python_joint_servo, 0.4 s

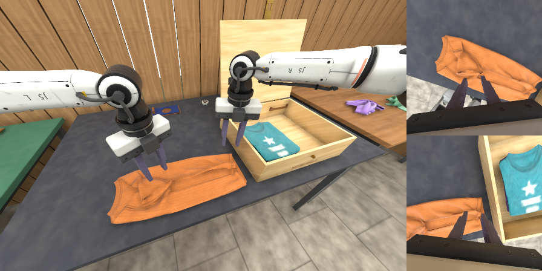R joints 109 22 -108 82 -71 82 -120, 511 -102 931, -1 0 -100, -7 -100 0, 40. L joints 107 40 -98 116 -77 87 -59, 387 141 932, 0 0 -100, 72 -69 0, 41. Torso joints 311. Base. Head 0 42. Camera 153 -1 1287, 74 0 -67, 0 -100 0
right.servo_j([1.895, 0.386, -1.878, 1.436, -1.240, 1.439, -2.096])
right.gripper.move(0.040)
left.servo_j([1.859, 0.700, -1.715, 2.028, -1.351, 1.515, -1.025])
left.gripper.move(0.041)
torso.move(0.311)
base.move(0.000, 0.000, 0.000)
head.move(-0.001, 0.734)

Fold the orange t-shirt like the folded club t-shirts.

right.servo_j([1.887, 0.348, -1.870, 1.401, -1.245, 1.440, -2.115])
left.servo_j([1.861, 0.733, -1.716, 2.041, -1.353, 1.520, -1.023])
base.move(-0.002, 0.000, -0.008)
head.move(0.001, 0.735)
